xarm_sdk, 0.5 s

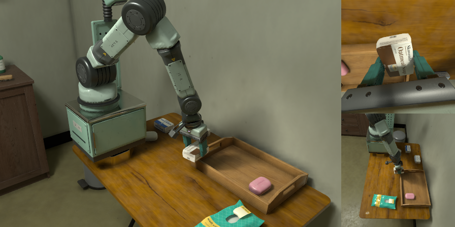R 326 190 108, -4 24 -97, -99 -16 0, 61. Camera 1018 -517 731, -69 58 -43, 64 77 1
arm.set_servo_cartesian([326.1, 190.4, 108.2, -180.0, 14.1, -80.7])
arm.set_gripper_position(554)

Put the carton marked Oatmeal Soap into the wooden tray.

arm.set_servo_cartesian([360.2, 289.1, 68.3, -180.0, 13.9, -89.3])
arm.set_gripper_position(528)
